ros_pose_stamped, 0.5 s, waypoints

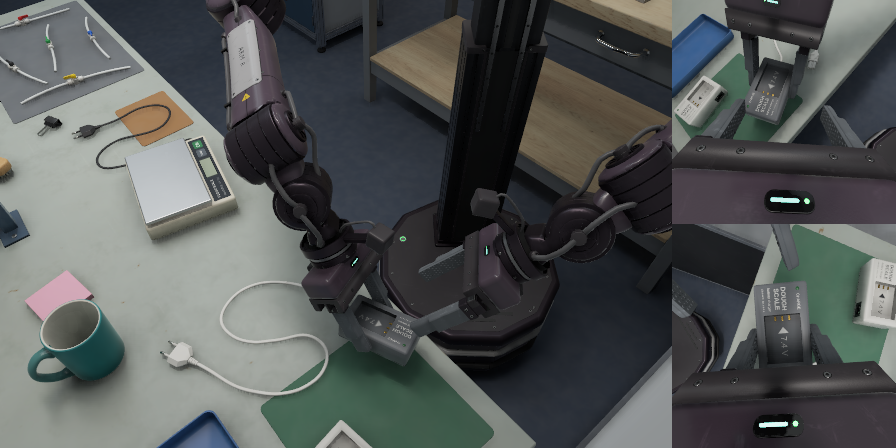R 576 -264 61, 33 40 -85, 90 -42 15, 60. L 557 -195 100, 5 -76 -65, -96 15 -25, 95. Camera 929 -256 679, -65 -9 -76, -7 100 -6
right_pose: {position: {x: 0.5763, y: -0.2644, z: 0.0611}, orientation: {x: -0.803, y: -0.532, z: -0.258, w: 0.081}}
right_gripper: {position: 0.0596}
left_pose: {position: {x: 0.5574, y: -0.1952, z: 0.1001}, orientation: {x: 0.550, y: -0.723, z: 0.349, w: 0.229}}
left_gripper: {position: 0.0950}

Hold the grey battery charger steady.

right_pose: {position: {x: 0.5535, y: -0.2787, z: 0.0657}, orientation: {x: -0.721, y: -0.635, z: -0.272, w: 0.055}}
right_gripper: {position: 0.0497}
left_pose: {position: {x: 0.5593, y: -0.1976, z: 0.0969}, orientation: {x: 0.538, y: -0.733, z: 0.347, w: 0.228}}
